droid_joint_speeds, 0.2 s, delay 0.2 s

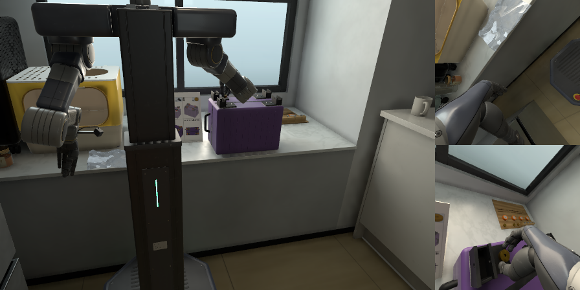R joints 53 57 -57 70 21 -77 46, 599 -456 964, 1 1 -100, 72 -69 0, 29, tips 14 25 124, 24 69 125, 6 68 125, -10 39 63, -22 39 57. L joints -13 -57 17 129 0 -63 -1, 128 305 812, -44 26 -86, -90 -4 44, 96, tips 15 12 123, 21 -106 124, 4 -106 125, -13 -107 122, -28 -104 102. Torso joints 637. Base. Camera -968 47 1392, 87 -26 -41, -27 -96 3

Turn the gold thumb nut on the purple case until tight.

[0.08, 0.17, 0.17, -0.54, 1.44, 0.20, -2.41, 0.70, 0.006, -0.004, 0.000, 0.000, 0.000, 0.000, 0.000, 0.000, 0.000, 0.000, 0.000, 0.000, 0.000, 0.000, 0.000, 0.00, 0.00, 0.00, 0.00, 0.00, 0.00, 0.00, 0.00, 0.000, 0.000, 0.000, 0.000, 0.000, 0.000, 0.000, 0.000, 0.000, 0.000, 0.000, 0.000, 0.000, 0.000, 0.000, 0.000, 0.000, 0.000, 0.00]
